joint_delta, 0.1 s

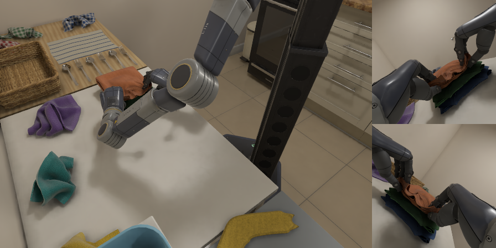R joints -60 39 -56 26 -43 -94 124, 423 160 843, 73 -17 -66, 65 -15 75, 2, tips 13 35 125, 21 51 126, 3 54 127, -13 48 122, -28 88 110. L joints 62 48 -104 35 -14 78 49, 490 249 844, 34 -66 -67, -30 59 -75, 2, tips 18 -38 125, 21 -55 127, 5 -54 127, -13 -47 122, -28 -49 109. Torso joints 668. Base. Camera 64 853 1415, 19 -68 -71, -96 -27 0

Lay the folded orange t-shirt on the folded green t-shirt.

R501500500503501502498498t508545475i497472485m502484491r500500500l500499501 L500501499502499498502498t505454472i498530485m500517490r500499500l500499500
